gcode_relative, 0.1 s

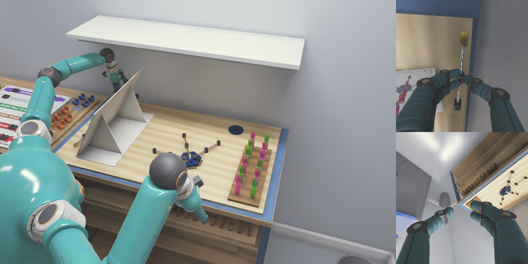R 398 -450 330, 39 21 -90, -5 98 21, 31, tips 0 -24 146, 12 24 147, -12 23 147. L 570 606 87, 26 4 -96, 76 61 23, 6, tips 0 12 144, 12 -11 146, -12 -11 146. Base. Camera 127 -912 975, 41 68 -60, 86 -51 0

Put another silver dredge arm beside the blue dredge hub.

T1 G91 G1 X0.0 Y0.0 Z0.0 A0.0 B0.0 C0.0 S30.8
T2 G91 G1 X0.0 Y0.0 Z0.0 A0.0 B0.0 C0.0 S0.0
M100 (base) 0.5 -2.1 0.3
